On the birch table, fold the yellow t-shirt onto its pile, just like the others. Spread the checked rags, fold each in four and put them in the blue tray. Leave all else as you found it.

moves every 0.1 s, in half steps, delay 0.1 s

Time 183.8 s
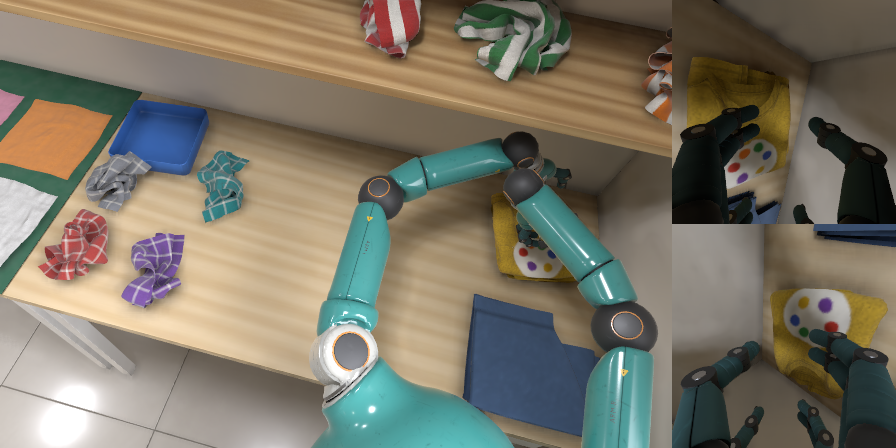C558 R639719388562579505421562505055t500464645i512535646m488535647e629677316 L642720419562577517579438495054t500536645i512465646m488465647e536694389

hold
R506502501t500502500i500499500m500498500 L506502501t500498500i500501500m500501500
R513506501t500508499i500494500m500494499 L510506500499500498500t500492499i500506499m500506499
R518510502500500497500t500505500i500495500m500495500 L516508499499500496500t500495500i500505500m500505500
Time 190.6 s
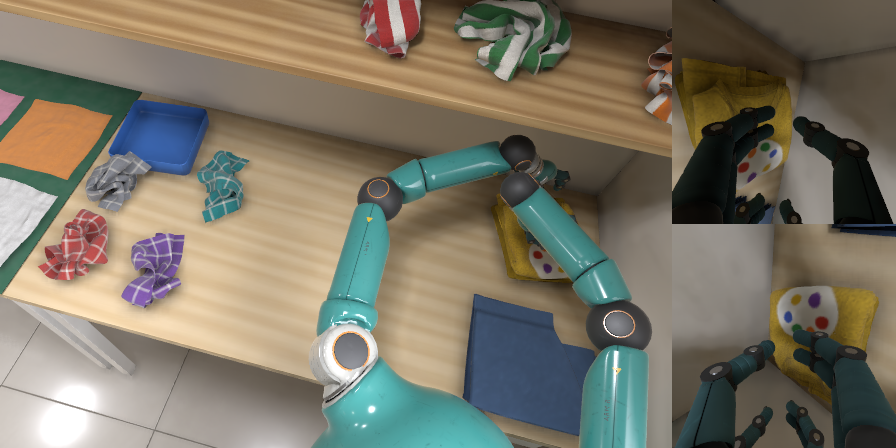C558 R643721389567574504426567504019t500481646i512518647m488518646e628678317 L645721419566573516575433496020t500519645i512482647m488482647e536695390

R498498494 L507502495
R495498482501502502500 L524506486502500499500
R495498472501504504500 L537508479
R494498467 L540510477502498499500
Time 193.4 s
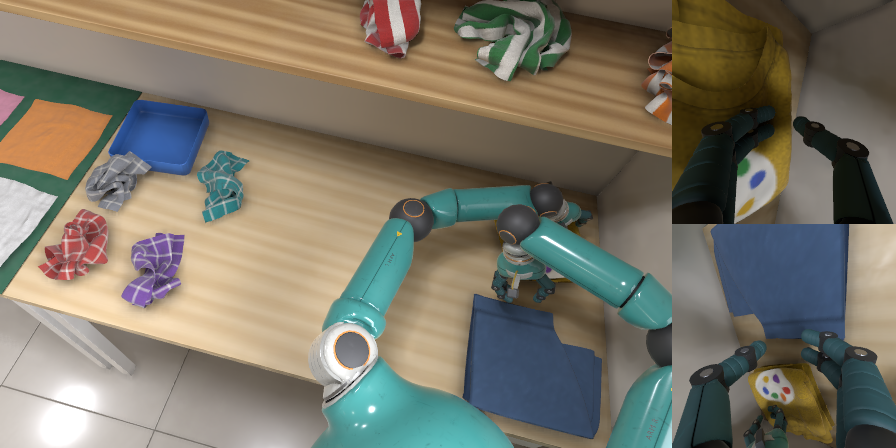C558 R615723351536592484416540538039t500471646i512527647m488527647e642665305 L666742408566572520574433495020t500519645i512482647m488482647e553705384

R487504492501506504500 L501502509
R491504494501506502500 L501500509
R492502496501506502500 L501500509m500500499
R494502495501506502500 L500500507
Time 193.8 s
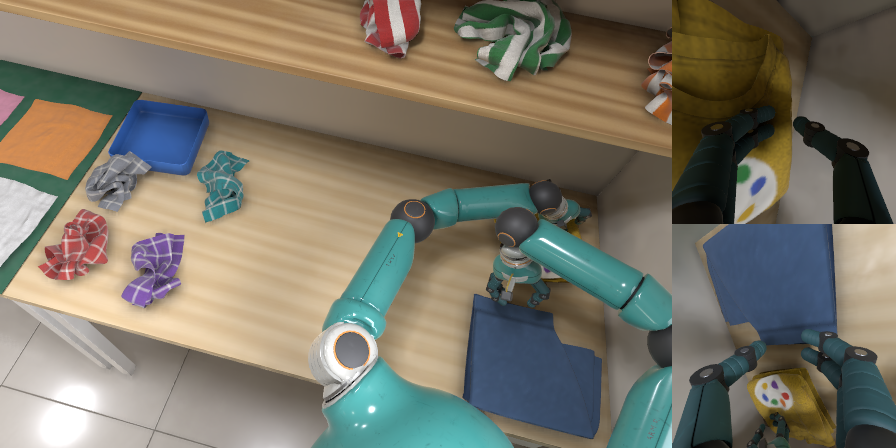C558 R612723350534593483417538542039t500471646i512527647m488527647e642665305 L666742410566572520574433495020t500519645i512482647m488482647e554705383

R495502496501504502500 L500500507
R496502498501504502500 L500500510
R498502497 L501500509m500500501
R499502498 L501502509
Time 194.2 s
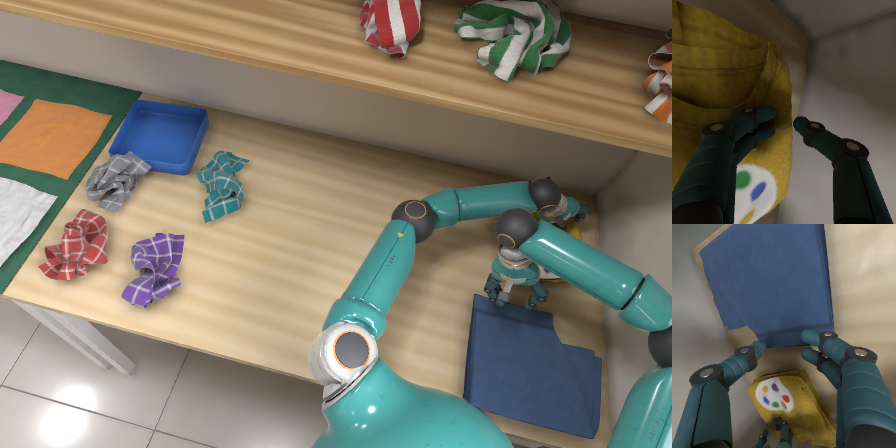C558 R611724349532593483418536544039t500471646i512527647m488527647e643665305 L666742412566572520574433495020t500519645i512482647m488482646e555705383

L500500507
hold
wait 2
L500502500
L501504502
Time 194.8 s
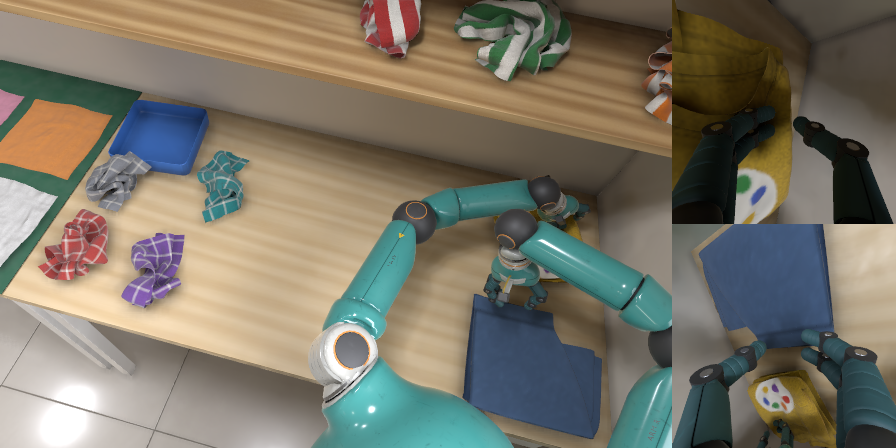C558 R611724349532593483418536544039t500471646i512527647m488527647e643665305 L666742413567572520574433495020t500519645i512482647m488482647e555706383

L500508500
L500508500
L500508500
L500510500m500499500
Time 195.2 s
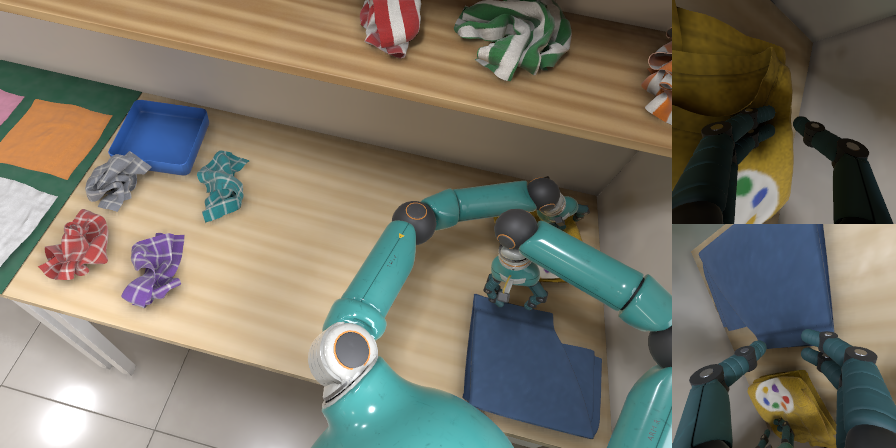C558 R611724349532593483418536544039t500471646i512527647m488527647e643665305 L666744413567572520574433495019t500519645i512482647m488483647e555706383

L500510500
L500510500
L500510500
L500510500m500498500
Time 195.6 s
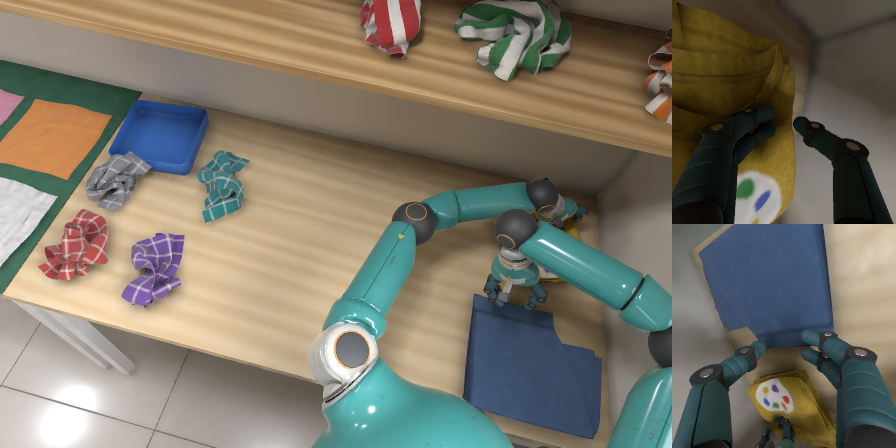C558 R611724349532593483418536544039t500471646i512527647m488527647e643665305 L666745413567572520574433495019t500519645i512482647m488483646e555707383

L500508500
L500506500
Lm500496501
L501504502i500499499
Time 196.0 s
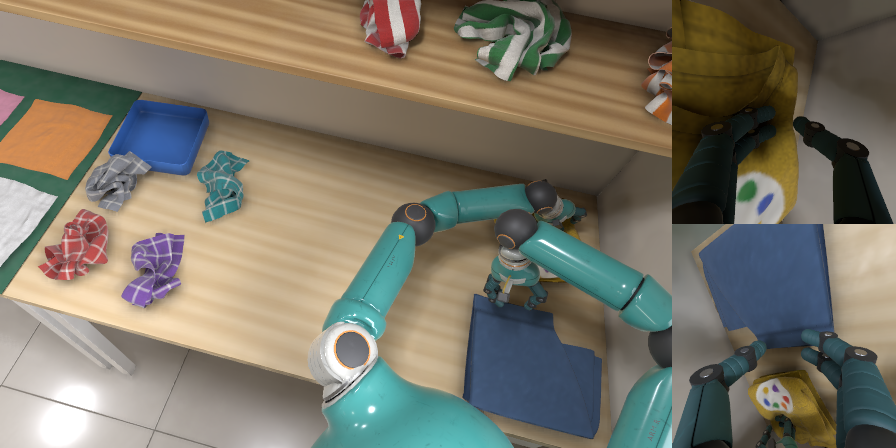C558 R611724349532593483418536544039t500471646i512527647m488527647e643665305 L666747413567572520574433495019t500519645i512482647m488484646e555708383

hold
hold
L500502500m500495502
Li500499501
hold
hold
hold
Lm500495501
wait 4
Lm500496502
hold
L500504500
L500506500
L501508502
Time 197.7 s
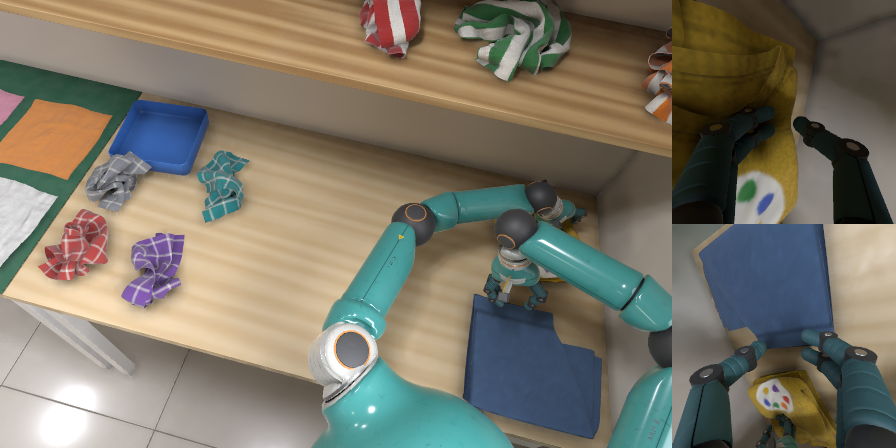C558 R611724349532593483418536544039t500471646i512527647m488527647e643665305 L666747413567572520574433495020t500519645i512482647m488482647e555708383

L501508502
L500508500i500500501m500495501
L500508500
hold
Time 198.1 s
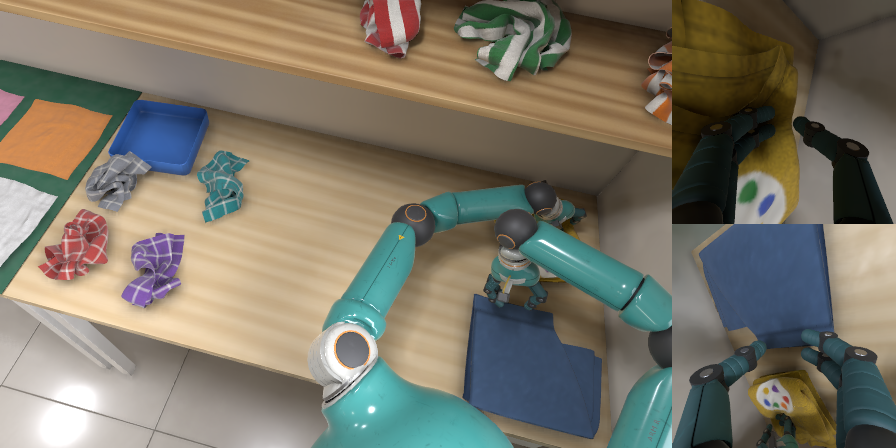C558 R611724349532593483418536544039t500471646i512527647m488527647e643665305 L666747413567572520574433495019t500519645i512483647m488484646e555708383

Li500500499m500494501
Lm500493501
hold
Li500498500
L501504502m500492502
L501502502t500501500i500498501
L500498500i500498501m500491502
L500496500t500501500i500497501m500491502
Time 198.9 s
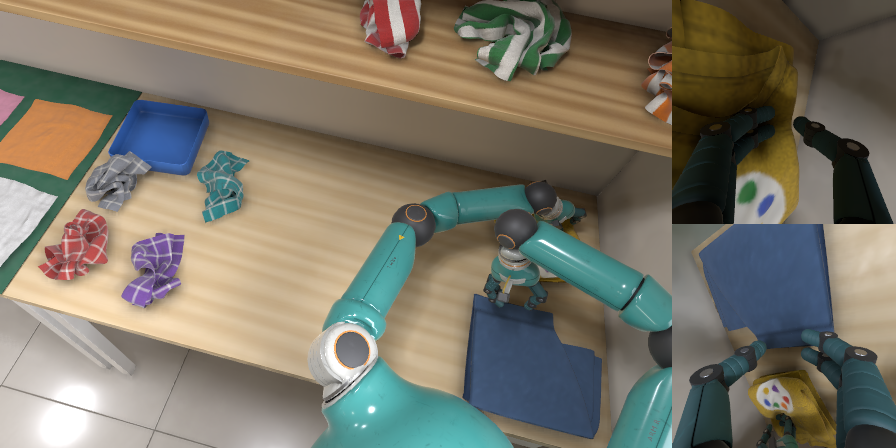C558 R611724349532593483418536544039t500471646i512527647m488527647e643665305 L666747413567572520574433495021t500520645i512482647m488482646e555708383

L498494501t500501500m500491502
L498494501t500501500i500497500m500492502
L501492502t500501500
L501488502t500501500i500499500m500495501
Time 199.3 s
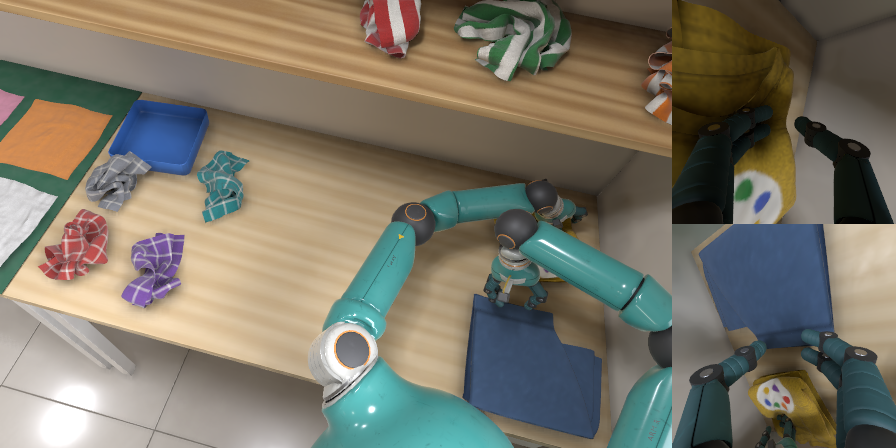C558 R611724349532593483418536544039t500471646i512527647m488527647e643665305 L666745413566572520574433495026t500521645i512479647m488476648e555707383

L500488500t500502500m500495500
L498486501m500497500
L498486501t500503500i500498500m500497500
L498486501t500502500i500499500m500499500
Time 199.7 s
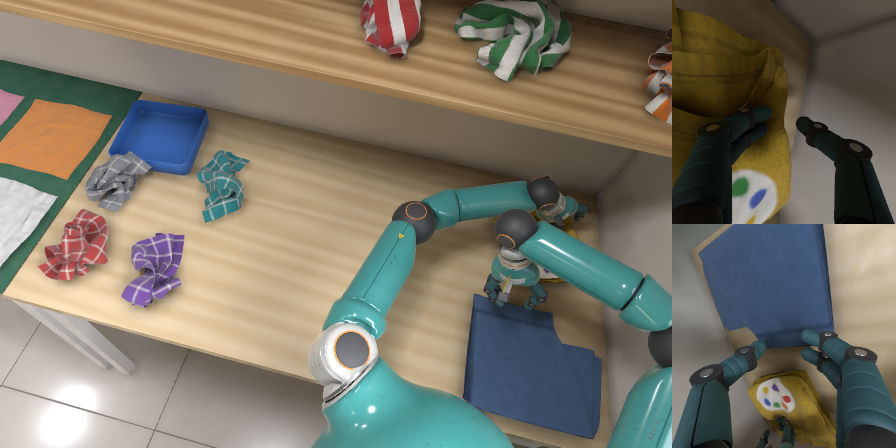C558 R611724349532593483418536544039t500471646i512527647m488527647e643665305 L666743413566572520574433495030t500523645i512478647m488473648e555706383

L499486498t500503500i500497499m500500499
L499484498t500501500i500499500m500503499
L498484501t500504500i500496500m500501499
L498484501t500501500i500498500m500502500
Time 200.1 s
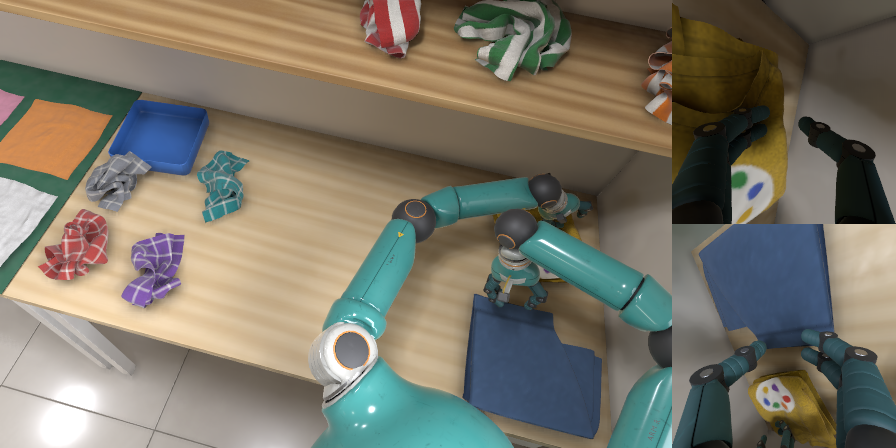C558 R611724349532593483418536544039t500471646i512527647m488527647e643665305 L666739413567572520574433495034t500525645i512476647m488474647e554704383

L497484502t500505500i500495500m500497500
L496484501t500501500i500499500m500499500
L492484499t500506500i500494500m500494500
L486482500501500502500t500501500i500499500m500499500
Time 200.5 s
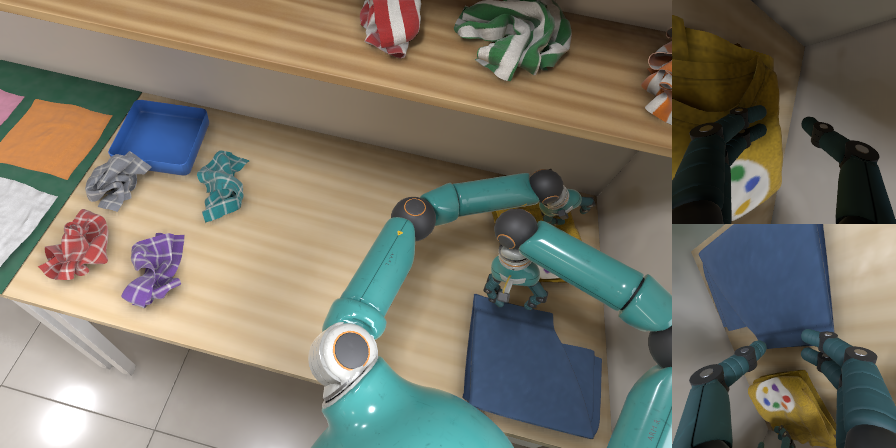C558 R611724349532593483418536544039t500471646i512527647m488527647e643665305 L665736413567572520574433495040t500529645i512472647m488472647e553702384

L477480502501500504500t500508500i500492500m500492500
L470482499501502504500t500502500i500498500m500498500
L464482498501502504500t500508500i500492500m500492500
L458482500502502506500t500503500i500498500m500498500
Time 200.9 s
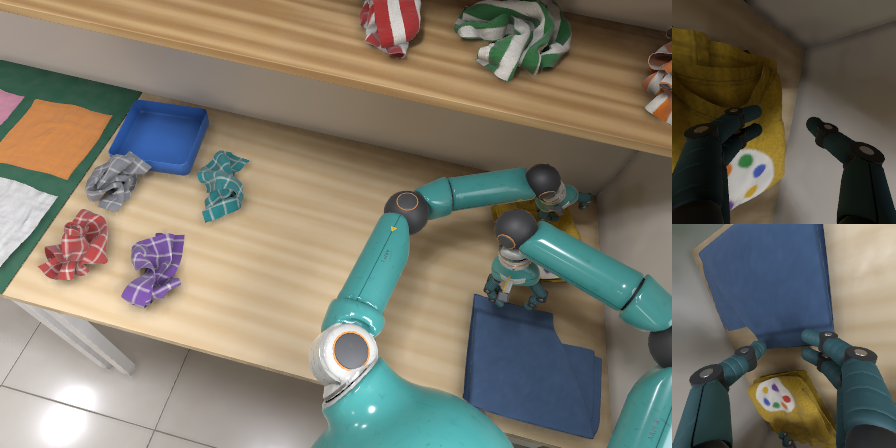C558 R611724349532593483418536544039t500471646i512527647m488527647e643665305 L658732413564574520576435494051t500535646i512467647m488467647e548700386

L456480499502502506500t500508500i500492500m500492500
L454482498503502508500t500503500i500497500m500497500
L456484499503502508500t500508500i500491500m500492500
L456486499500504507500t500502500i500498500m500498500
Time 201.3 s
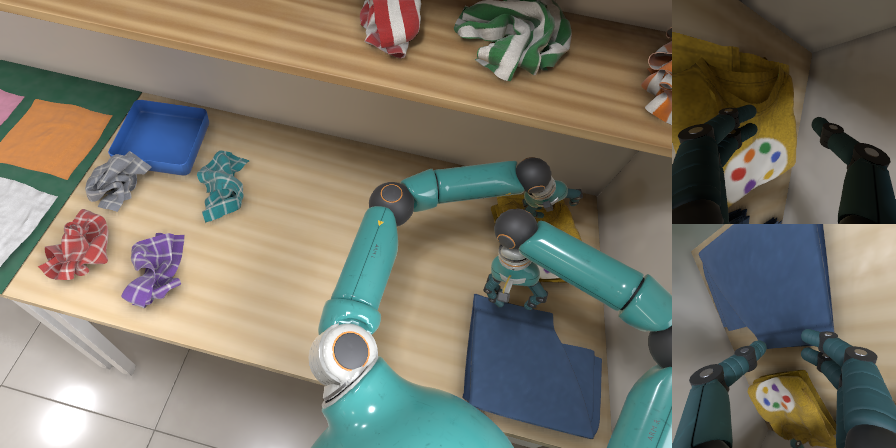C558 R611724349532593483418536544039t500471646i512527647m488527647e643665305 L649728413561576521579439491064t500541646i512461647m488461647e540696389

L460488499500504507500t500508500i500492500m500492500
L464488498502502506500t500501500i500499500m500498500
L467488499502502506500t500507500i500493500m500492500
L468490500502504506500t500502500i500498500m500498500
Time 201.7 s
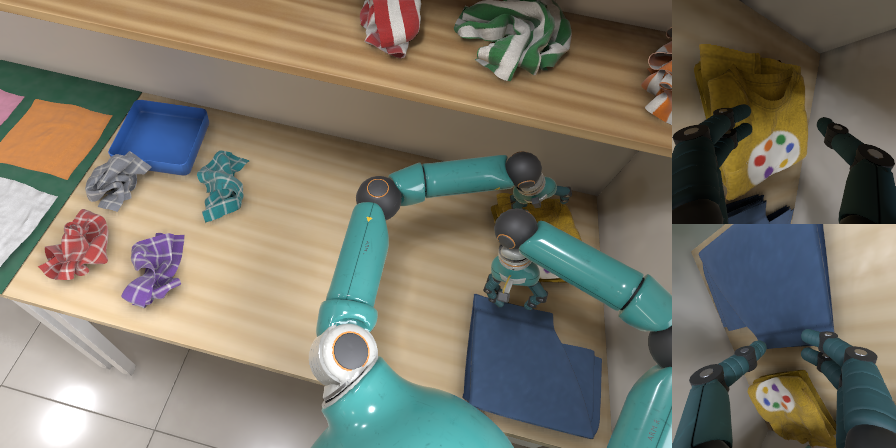C558 R611724349532593483418536544039t500471646i512527647m488527647e643665305 L640726412558579521582443489074t500546646i512455647m488455647e534694390

L470492499502504506500t500506500i500494500m500494500
L472492498501504504500t500501500i500498500m500499500
L473492497499504506500t500504500i500495500m500495500
L473494499499504506500t500501500i500499500m500499500
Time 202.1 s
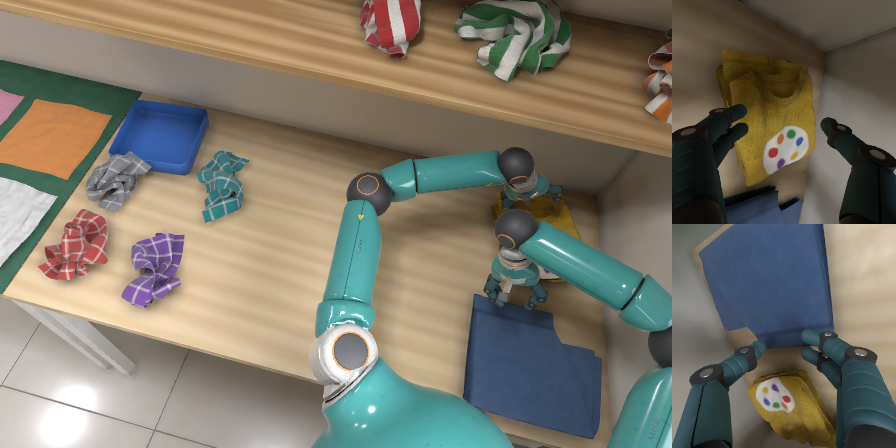C558 R611724349532593483418536544039t500471646i512527647m488527647e643665305 L634724412555581519583447486083t500551646i512451647m488451647e529693391

L476494500501504504500t500504500i500496500m500496500
L474496498502504506500t500501500i500499500m500499500
L479496498t500503500i500497500m500497500
L482496498501502504500t500501500i500499500m500499500
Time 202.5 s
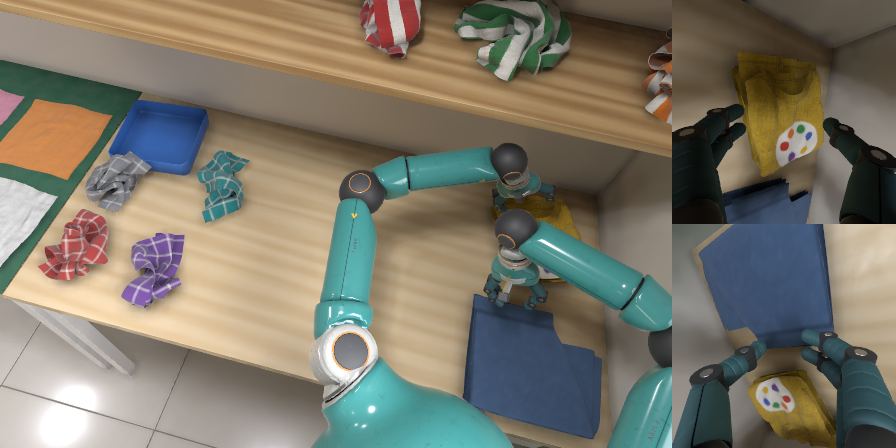C558 R611724349532593483418536544039t500471646i512527647m488527647e643665305 L629723412553583519585449484088t500553646i512448647m488448647e525692391

L480498499499504506500t500502499i500498499m500498499
L482498498
L484498499500502503500t500501500
L487498499501502504500i500499500m500499500
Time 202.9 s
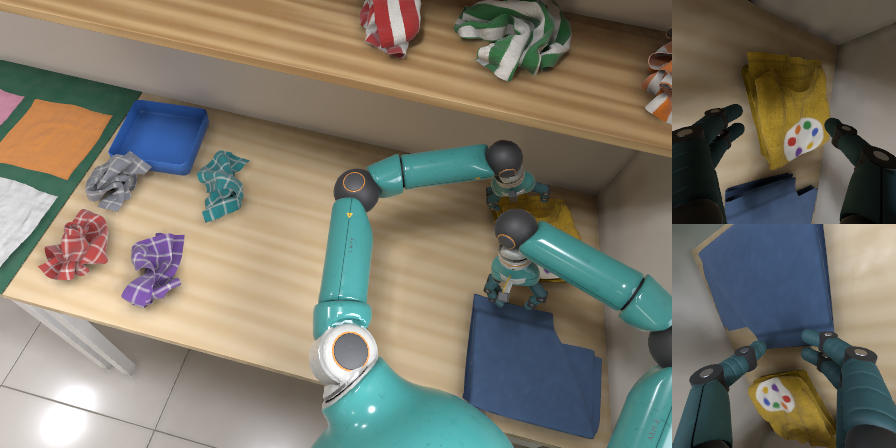C558 R611724349532593483418536544039t500471646i512527647m488527647e643665305 L625723411551584517586452482091t500555645i512447646m488447646e523691391

L493498500
L497500500e494494499
Le497496500
hold
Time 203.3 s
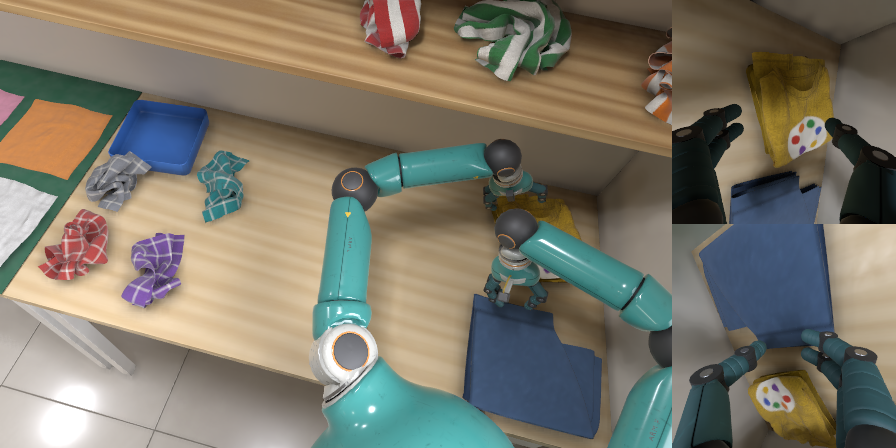C558 R611724349532593483418536544039t500471646i512527647m488527647e643664305 L624722411550585517586453481092t500555646i512446646m488446647e522690391

hold
hold
hold
B499502500
B499504501
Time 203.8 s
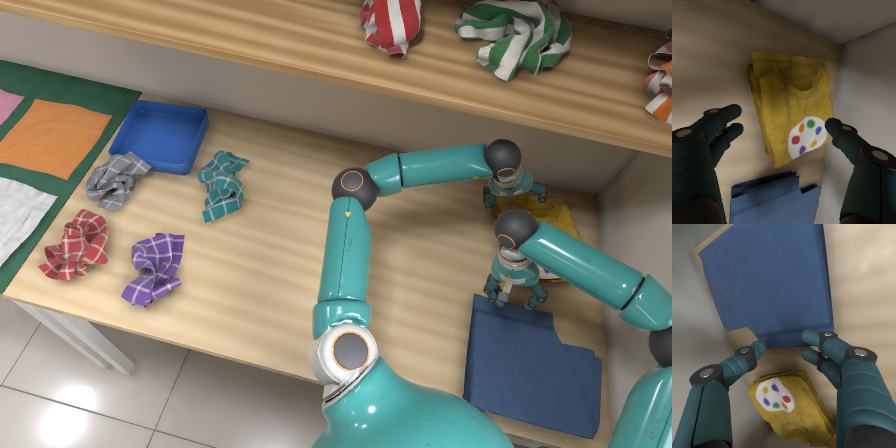C558 R611724349532593483418536544039t500471646i512527647m488527647e643665305 L623722411550585517586453481092t500555646i512446646m488446647e522690391

B498506502
B497508504
L498500501 B496511504
B496513505
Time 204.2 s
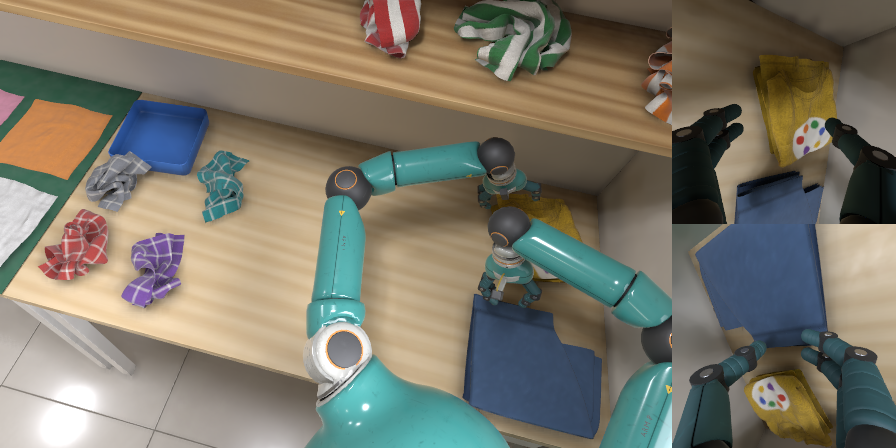C558 R607724351532593484418536544039t500471646i512527647m488527647e639665307 L619722413550585518587453482092t500555646i512446646m488446647e517690392

B495515506
B494518507
R499500498 B493520507
B492522508
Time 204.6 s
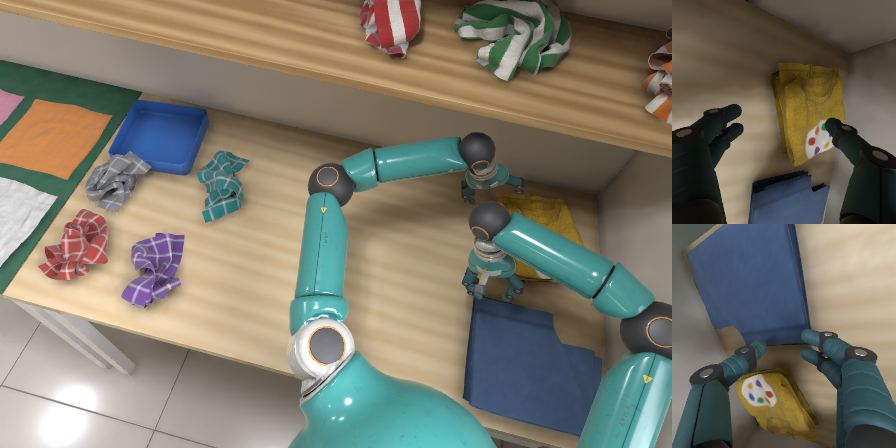C558 R597724354533593484417536542039t500471646i512527647m488527647e630665311 L608722417549585519587453484092t500555646i512446646m488446647e507690394

B492524509
B491525509
B490527510
B490529511
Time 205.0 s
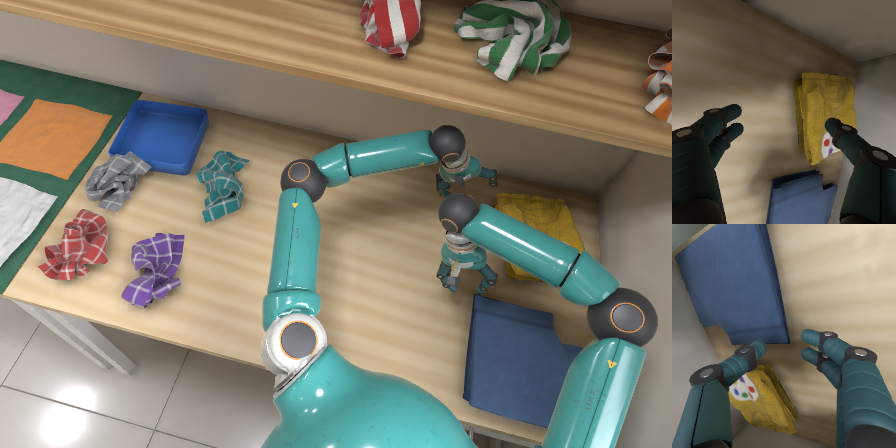C558 R585724358533593485416536540039t500471646i512527647m488527647e621665316 L594722421549585520587453486092t500555646i512446646m488446647e496690395

B490531512
B489532512
B488533512
B487535513
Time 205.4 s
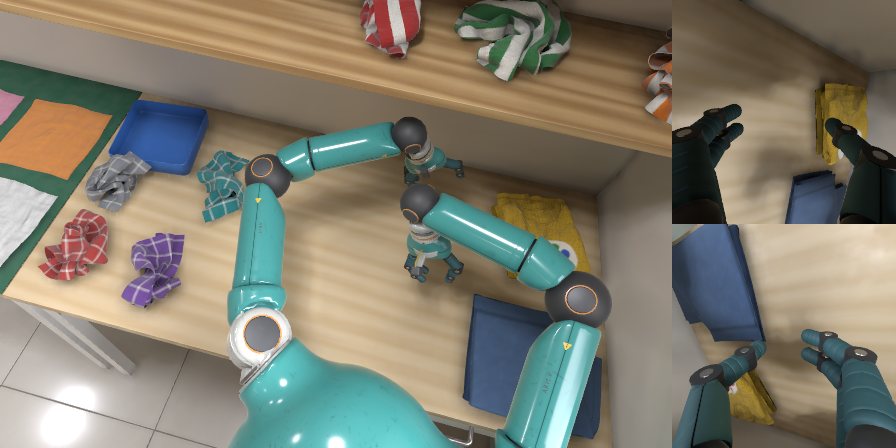C558 R566724365534593486414536537039t500471646i512527647m488527647e601665324 L572722428548585522588453490092t500555646i512446646m488446647e473690398

B487536514
B487537514
B487538514
B487539514
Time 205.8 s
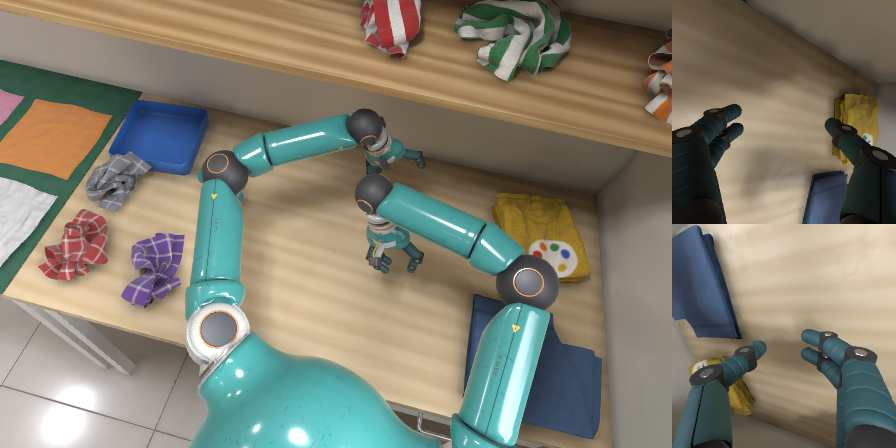C558 R547724369534593488413536533039t500471646i512527647m488527647e587665329 L552722433547585524588453493092t500555646i512446646m488446647e456690399

B486539515
B486540515
B486540515
B486540515
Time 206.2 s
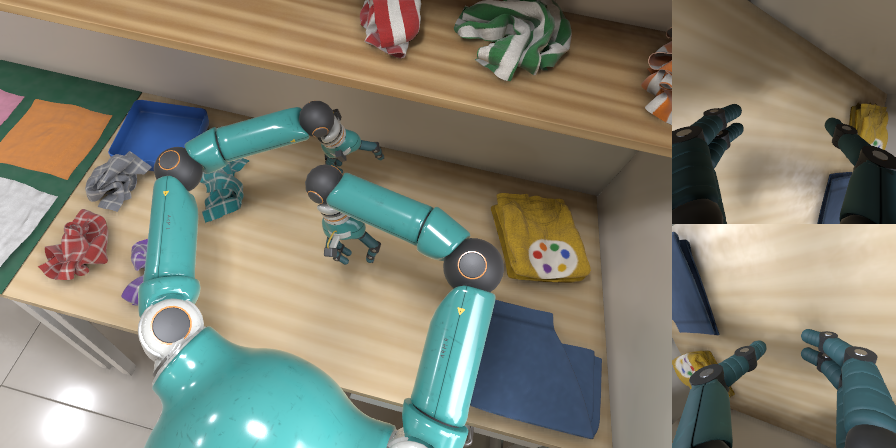C558 R522724375535593489411536529039t500471646i512527647m488527647e561665338 L523722439546585526588453497092t500555646i512446646m488446647e427690401

B486540515
B486540515
B486540515
B486540515
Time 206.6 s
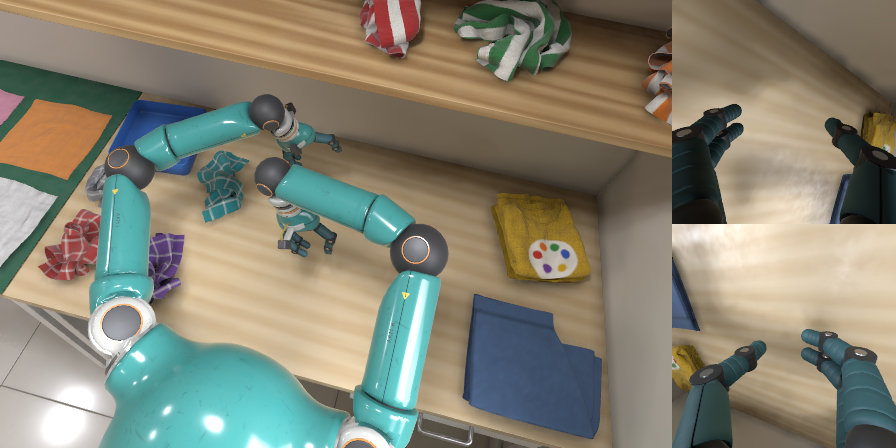C558 R502724379535593491410536525039t500471646i512527647m488527647e545665342 L500722442545585528588453501092t500555646i512446646m488446647e409690400

B486539514
B486538514
B487537514
B487537514
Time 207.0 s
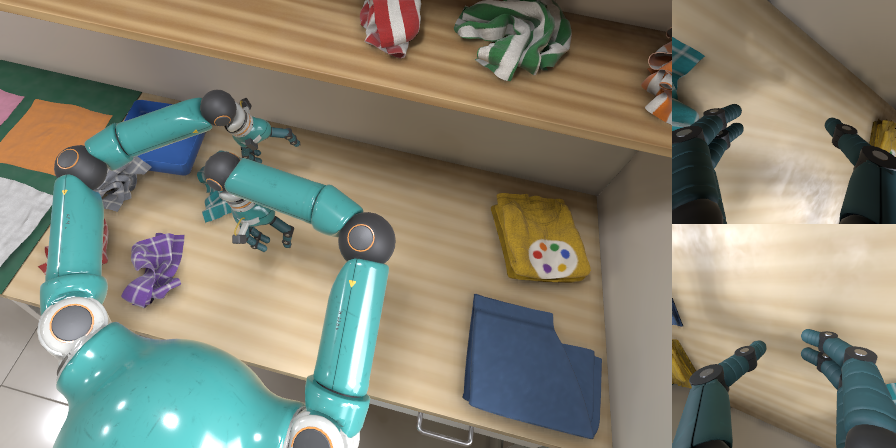C558 R476724382536593492409536521039t500471646i512527647m488527647e519665348 L472722445543585530588453505092t500555646i512446646m488446647e379690399

B487536513
B488534513
B489533513
B489532512
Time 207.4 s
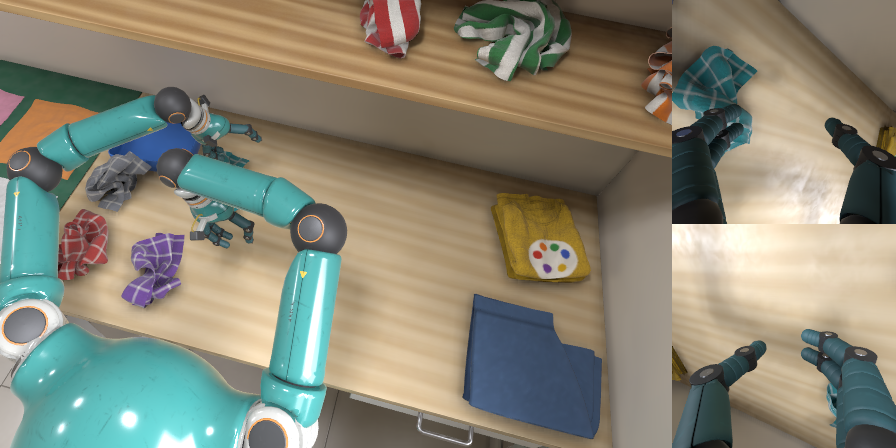C558 R456724384536593494408536517039t500471646i512527647m488527647e500665352 L449722447542585532588453509092t500555646i512446646m488446647e359690397

B489530511
B490528510
B491526510
B492525509
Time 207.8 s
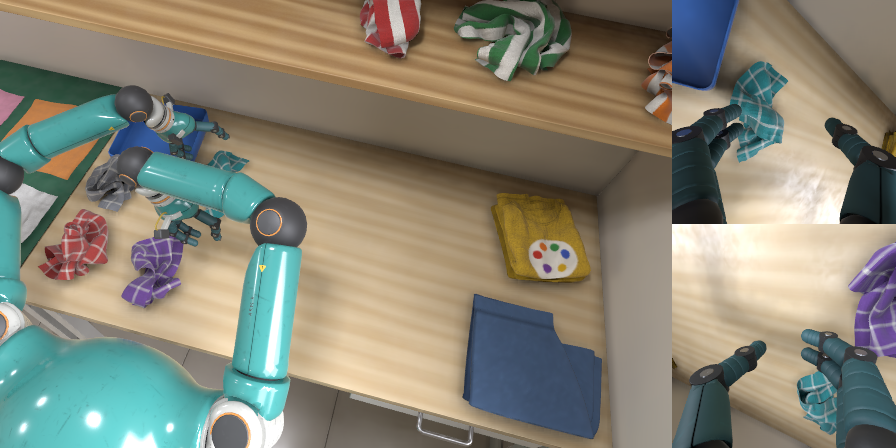C558 R439724384536593495408536514039t500471646i512527647m488527647e484665354 L430722447541585533588453511092t500555646i512446646m488446647e342690394

B492523509
B493521508
B493519507
B494517506
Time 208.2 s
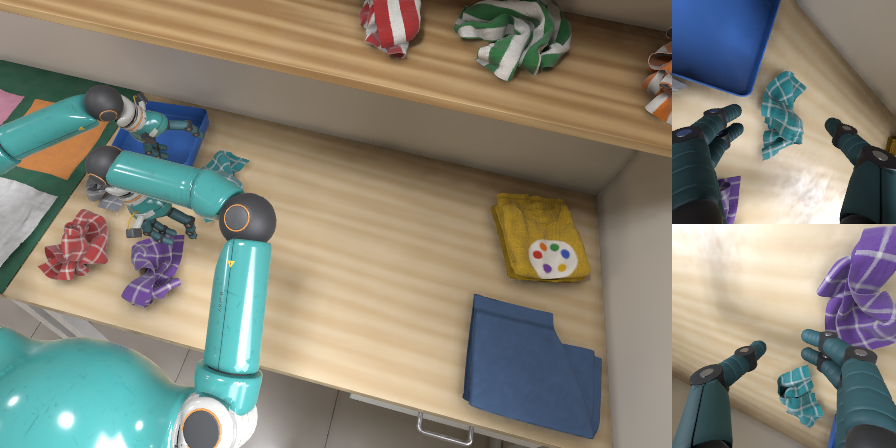C558 R427724385536593496408536512039t500471646i512527647m488527647e472665355 L416722447540585534587453514092t500555646i512446646m488446647e329690392

B495514505
B496512505
B497510504
B498507503
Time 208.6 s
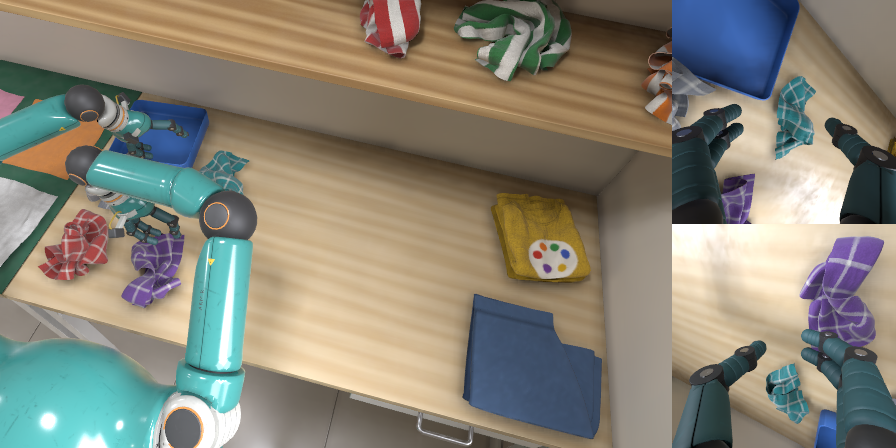C558 R420724385536593496407536511039t500471646i512527647m488527647e465665356 L408722447540585535587453515092t500555646i512446646m488446647e321690391

B498505502
hold
hold
hold
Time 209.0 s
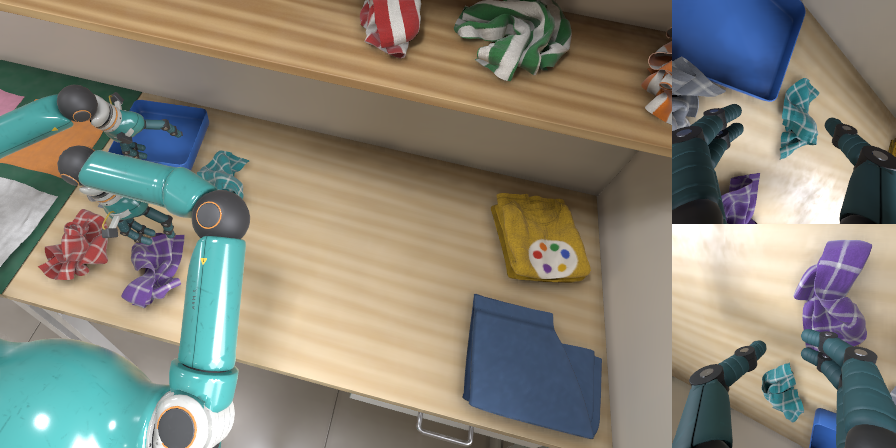C558 R418724385536593497407536510039t500471646i512527647m488527647e464665356 L406722447540585535587453515092t500555646i512446646m488446647e320690390

hold
hold
hold
E501507
E502527
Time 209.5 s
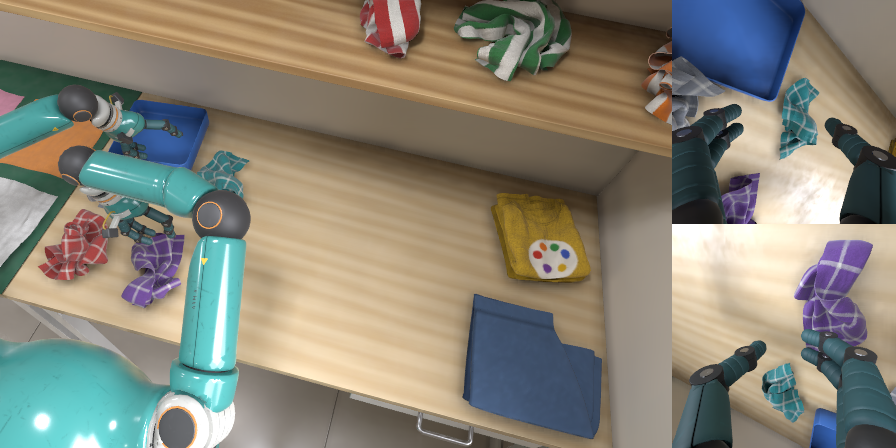C558 R418724385536593497407536510039t500471646i512527647m488527647e464665356 L406722447540585535587453515092t500555646i512446646m488446647e320690390

E504549
E505558
E504545
hold
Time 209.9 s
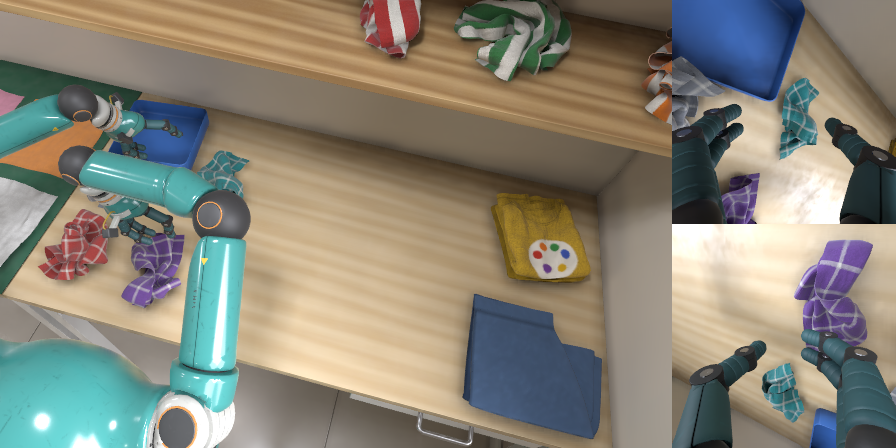C558 R418724385536593497407536510039t500471646i512527647m488527647e464665356 L406722447540585535587453515092t500555646i512446646m488446647e320690390

hold
hold
hold
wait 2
R500500502500504502500 L495498497500504502500
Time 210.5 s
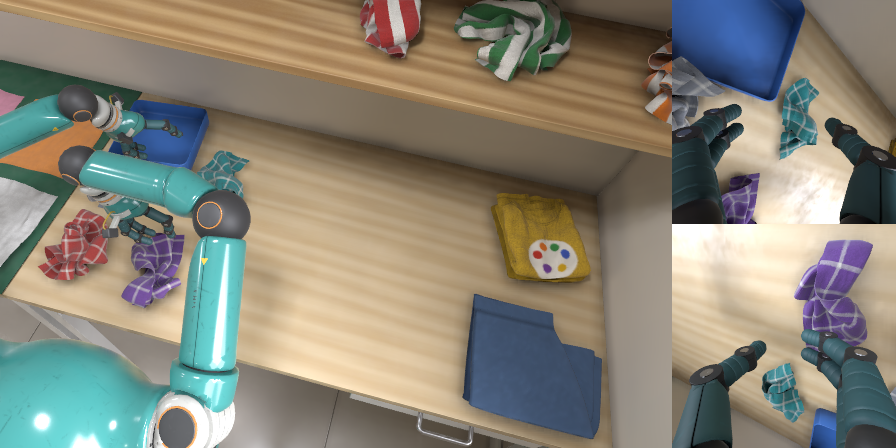C558 R418724385536593497407536510039t500471646i512527647m488527647e464665356 L406722447540585535587453515092t500555646i512446646m488446647e320690390

R503500504500508502500 L489496496501506504500
R503500504500508502500 L487496495503508504500
R503500504501510504500 L486496493503510504500t500499500i500501500m500501500
R503500505501512504500 L484494493503512504500
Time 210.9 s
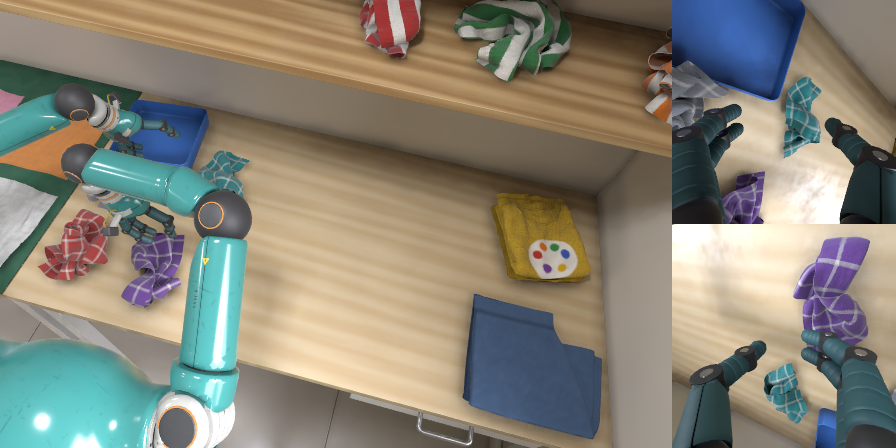C558 R418724385534594495407535515039t500471646i512527647m488527647e465665356 L404722446539585534589455510092t500555646i512446646m488446647e317690389

R503502505501512504500 L482494493503512505500t500499500
R503502505501514504500 L480494492503512505500
R503502505501514506500 L480494490503514505500i500501500
R503502505503516505500 L479494488503516505500t500496500i500504500m500504500
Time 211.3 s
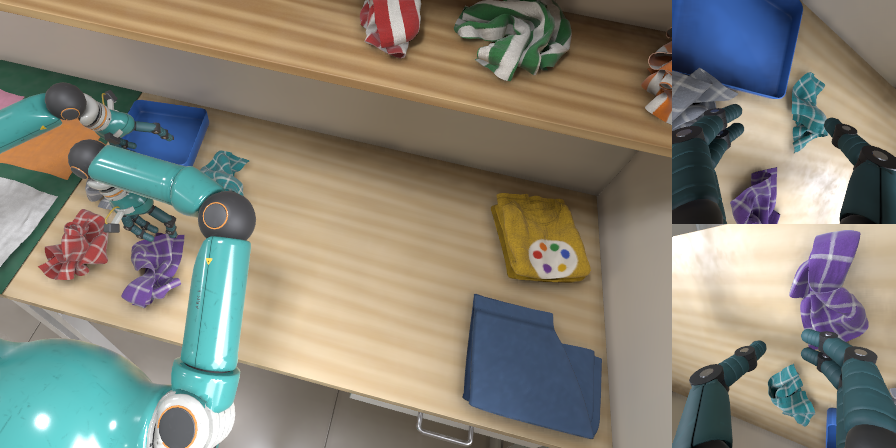C558 R419724386530595492408531525039t500471646i512527647m488527647e467666356 L400720444539586533591458501091t500554646i512446646m488446647e314689388

R503502505503516505500t500501500 L479494488503516505500t500499500i500502500m500502500
R504502507501516506500 L477494488503518505500t500497500i500503500m500503500
R504504507501518506500 L477494486503518505500t500502500i500501500m500501500
R504504507501518506500 L477494486505518505500t500500499i500500501m500500501
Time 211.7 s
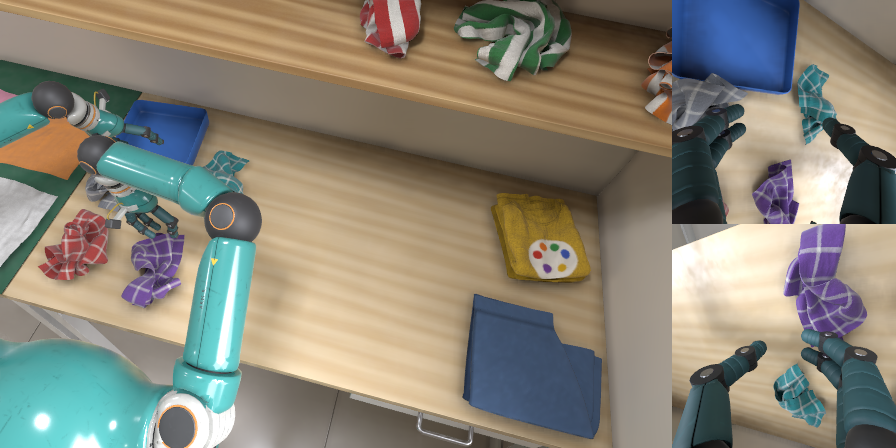C558 R420725388525596491411527536038t500472646i512527647m488527647e469667356 L395719442540587530592462488086t500552646i512449646m488449647e310689386

R504504507503518505500i500499500m500499500 L476494484505520505500t500501500i500500501m500501500
R504506507503520505500 L476494483505522503500t500499500i500501500m500501500
R504506507503520504500e508500498 L476494484505522503500i500499500m500499500
R504506507503520504500e507496496 L478494482505522505500t500495500i500502500m500502500
